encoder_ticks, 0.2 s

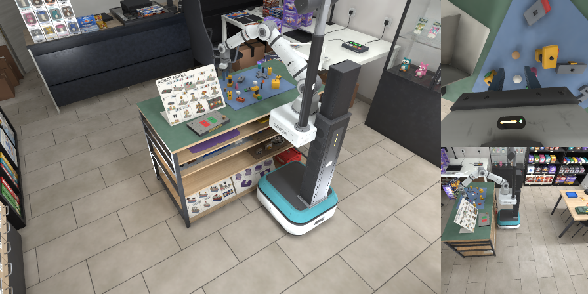R joints -19 45 79 0 56 -19, 663 207 125, -1 0 -100, 61 -79 -1, 43. Torso joints 500. Base. Camera -994 1189 1120, 66 -36 -65, -51 -86 -4
1833,2564,2944,2051,2691,1830,43,500,0,0,2048

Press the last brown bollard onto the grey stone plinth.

1837,2605,2930,2051,2658,1822,43,500,0,0,2048
